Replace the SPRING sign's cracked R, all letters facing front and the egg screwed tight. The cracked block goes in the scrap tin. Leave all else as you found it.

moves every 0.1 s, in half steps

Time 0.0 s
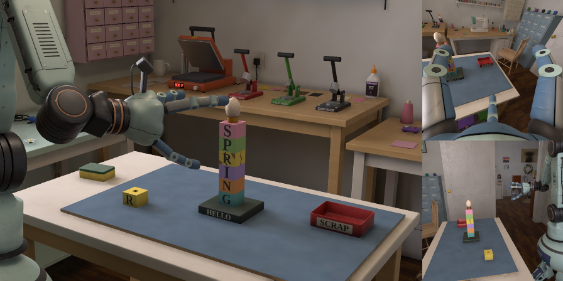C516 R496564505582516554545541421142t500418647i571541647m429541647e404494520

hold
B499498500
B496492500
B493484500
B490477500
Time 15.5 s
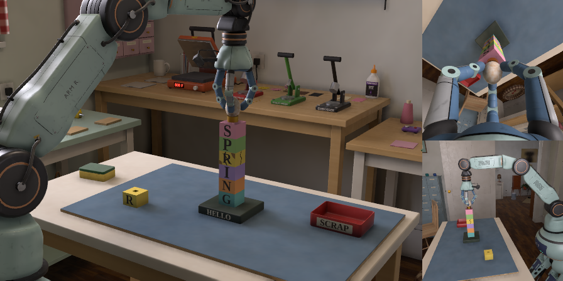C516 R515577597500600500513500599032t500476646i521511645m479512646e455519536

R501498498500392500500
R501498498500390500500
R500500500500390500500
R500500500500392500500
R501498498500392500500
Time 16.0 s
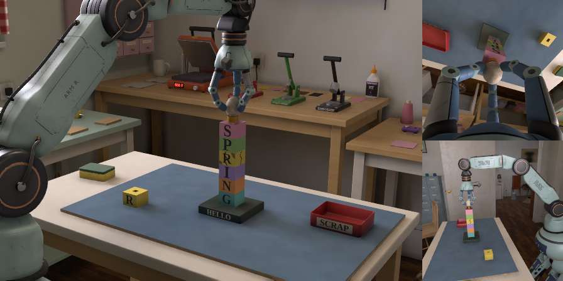C516 R515577597500600500421500562032t500476645i520512645m479512646e455519536

R501498498502390501500
R500500500502390501500
R500500500501392498500
R500498500501390498500
R500498500500396500500
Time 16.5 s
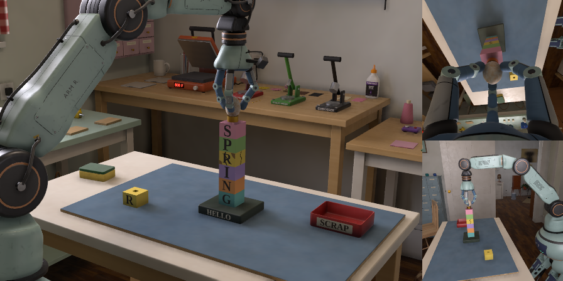C516 R515577597500600500407500463032t500476645i520512645m479512646e454519536

R500500500500436500500
hold
R500500500500498500500t500515493i480490489m522489488
Rt500512495i484492492m517492491
Rt500509497i488494495m513493494
Rt500503499i496498498m505497498
Rt500499500i501500500m499500500
R500500500t500497500i502501500m498501500
Rt500497500i502501500m497501500
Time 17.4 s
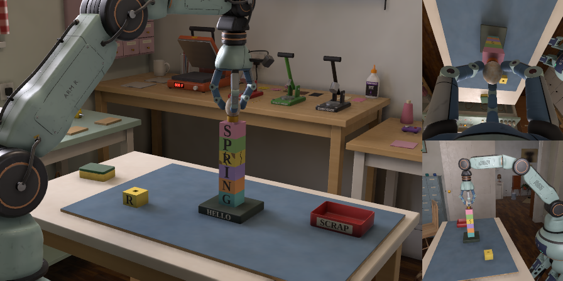C516 R515576597500600500415500447035t500474646i522513645m477513646e454519536

Ri502501500m498501500
hold
Rt500499500i502501500m498501500
R500500500500506500500t500498501i502501501m498502501
R500500500500546500500i502501501
R500500500500588500500t500498500i502501501m499501500
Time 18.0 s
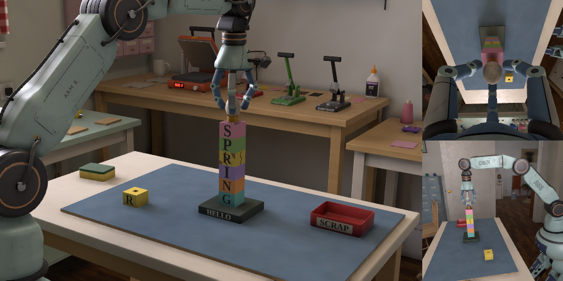C516 R515577597500600500405500469044t500470647i526515646m474515647e454519536

R500500500500604500500t500499500
R500500500500608500500
R500500500500608500500
R500500500500610500500
R500500500499610502500
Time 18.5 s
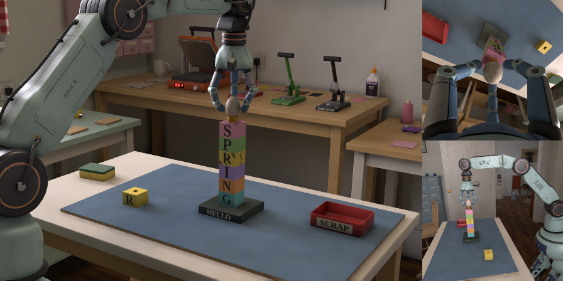C516 R515576597500600500425500566045t500469647i526515646m473515646e454519536

R500500500499608502500
R500500500500608500500
R500500500500608500500
R500500500500610500500
R500500500500610500500
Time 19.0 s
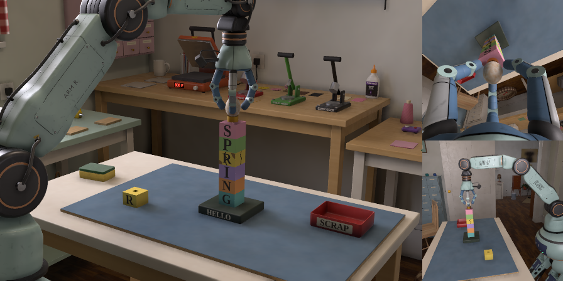C516 R515577597500600500519500598045t500469647i526515646m473515646e454519536

R500500500500610500500
R500500500500608500500
R500500500500608500500
R500500500500610500500
R500500500499610502500
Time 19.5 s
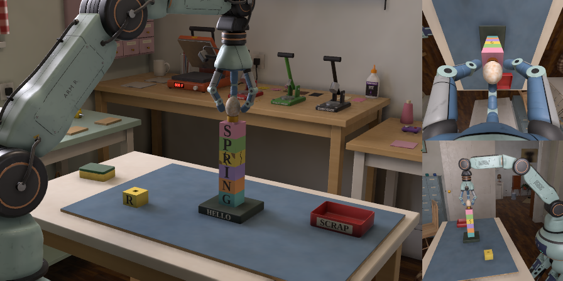C516 R515576597500600500594500533045t500469647i526515646m473515646e454519536

R500500500500608500500
R502500501500608500500
R500498500500608500500
R500500500500608500500
R500500500500608500500
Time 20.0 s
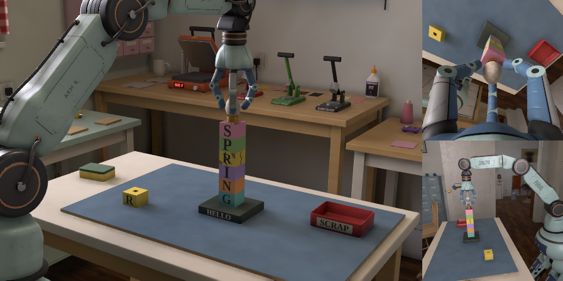C516 R515576597500600500576500435045t500469647i526515646m473515646e455519536

R500500500500608500500
R500500500500608500500
R500500500500608500500
R500500500498608499500
R500500500498608499500
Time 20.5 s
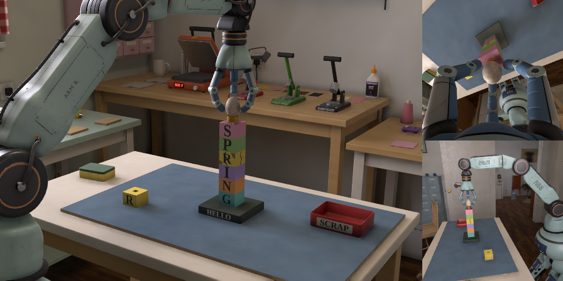C516 R515576597500600500483500401045t500469647i526515646m473515646e455519536

R500500500500600500500
R500500500500564500500
R500500500500522500500
hold
hold
Rt500506500i495497500m505497500
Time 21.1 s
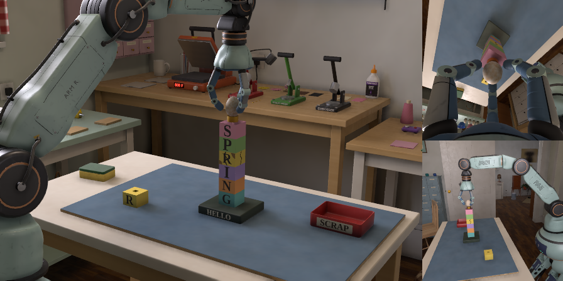C516 R515576597500600500447500415045t500469647i526515646m474515646e454519536

Rt500502500i498499500m502499500
Rt500509497i489494496m511494496
Rt500505500i496498500m504498500
Ri500500501m498501501
Rt500505498i492496497m507496497
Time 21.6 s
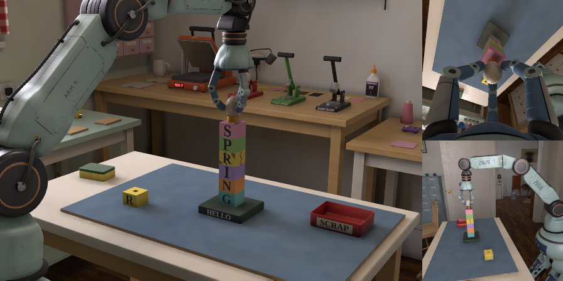C516 R515576597500600500447500415036t500475647i522513647m477513646e454519536

Rt500513494i482490491m518489491
Rt500519490i474485484m526485485
R500500500500492500500
R500500500500454500500i476487486
R500500500500414500500
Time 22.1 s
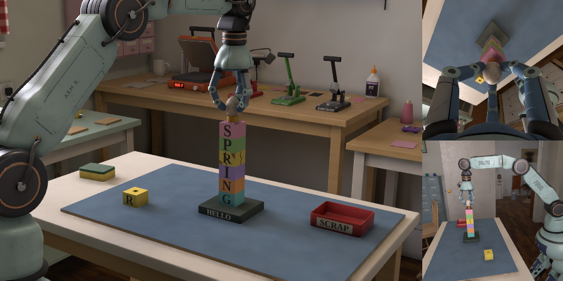C516 R516576597500600500469500405031t500477646i520512645m479512645e455519536

R500500500500396500500
R500500500500390500500
R500500500500392500500
R500500500502390501500
R501500498502390501500
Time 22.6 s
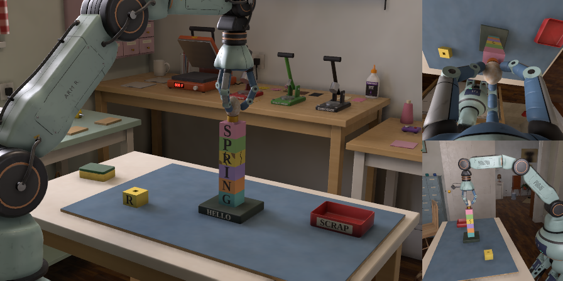C516 R515576597500600500566500425031t500477645i520512645m479512645e455519536

R501500498500390500500
R500500500500392500500
R500500500500390500500
R501500498500390500500
R501500498500390500500
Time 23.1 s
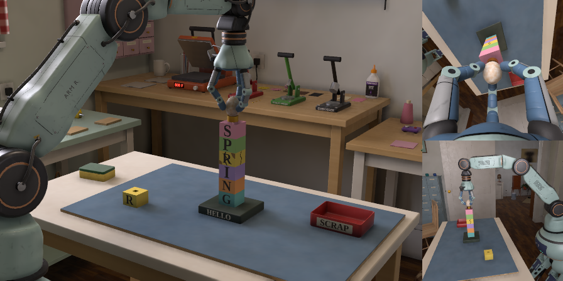C516 R515576597500600500598500520031t500476646i520511645m479512645e455519536

R501500498502392501500
R501500498502390501500
R501500498500390500500
R501500498500392500500
R501500498500392500500
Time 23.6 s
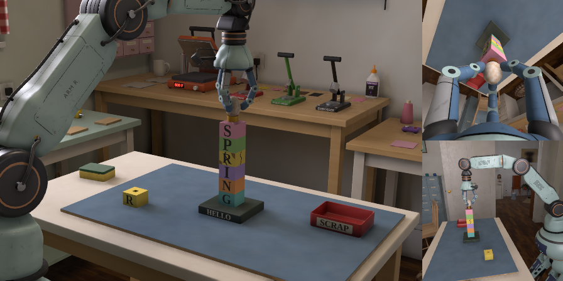C516 R515576597500600500533500594031t500477645i521512645m479512645e454519536

R501500498500392500500
R502500501500390500500
R502500501500390500500
R500500500500390500500
R500500500500390500500
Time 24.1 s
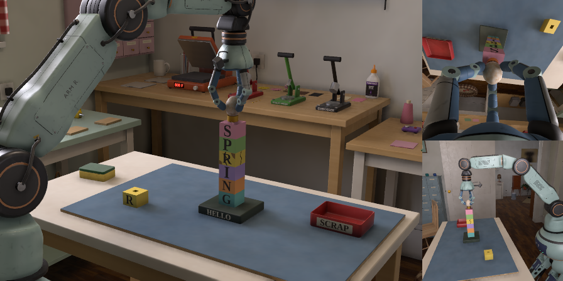C516 R515576597500600500435500576031t500477645i520512645m479512645e454519536

R502500501500390500500
R502500501500390500500
R500500500500390500500
R500500500500390500500
R500500500500390500500m525487486
